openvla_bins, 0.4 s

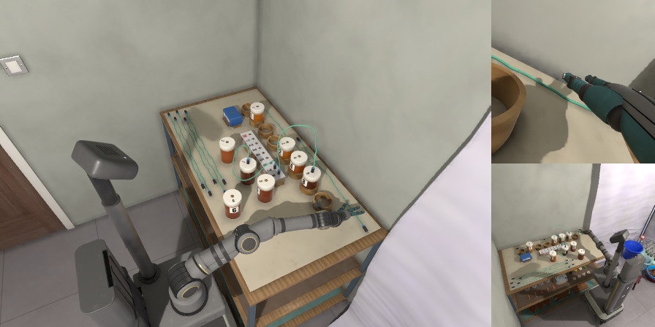R 426 243 1376, 16 36 92, 95 -32 -4, 41, tips 58 74 73, 29 123 78, 4 132 82. Base. Camera 1187, 0 -68 -73

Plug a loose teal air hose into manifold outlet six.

129 128 128 126 128 125 128 128 128 128 128 128 128 128 128 128 128 128 128
